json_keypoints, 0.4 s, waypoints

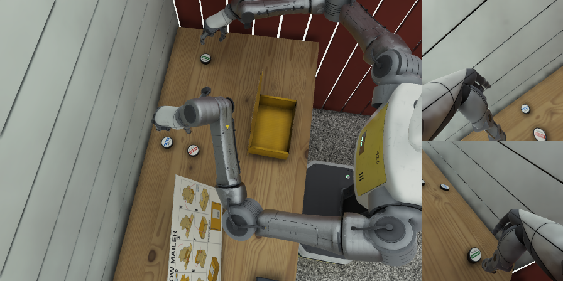R 698 -507 145, 19 8 -98, 89 41 20, 42, tips 12 11 134, 16 91 136, 7 47 80, -11 43 72. L 731 -26 350, 8 0 -100, -100 5 -8, 73, tips 9 10 133, 16 -112 134, 7 -47 80, -11 -44 71. Base. Camera 451 352 1388, 13 -31 -94, -98 -18 -7
{"right": {"points": [675.3, -516.7, 262.1, 670.1, -519.4, 138.2, 725.3, -494.0, 150.9], "thumb": [12.0, 10.6, 134.1], "index": [16.4, 90.6, 135.7], "middle": [6.6, 47.3, 79.9], "ring": [-11.1, 43.4, 71.6]}, "left": {"points": [721.5, -25.8, 469.9, 684.8, -23.7, 346.6, 777.7, -28.4, 354.1], "thumb": [8.8, 9.8, 132.7], "index": [15.8, -112.2, 134.2], "middle": [6.9, -47.2, 80.3], "ring": [-10.6, -43.6, 71.2]}, "base": [0.0, 0.0, 0.000]}

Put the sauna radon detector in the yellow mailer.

{"right": {"points": [673.1, -517.0, 262.0, 668.3, -519.6, 138.2, 723.1, -494.5, 150.9], "thumb": [12.5, 10.5, 134.1], "index": [16.4, 91.5, 135.7], "middle": [6.6, 47.2, 80.3], "ring": [-11.1, 43.2, 71.4]}, "left": {"points": [719.8, -25.6, 471.3, 683.3, -24.0, 347.9, 775.6, -29.1, 355.4], "thumb": [8.7, 9.8, 132.7], "index": [15.9, -112.2, 134.4], "middle": [6.9, -47.2, 80.4], "ring": [-10.6, -43.6, 70.7]}, "base": [23.7, -2.5, 0.000]}
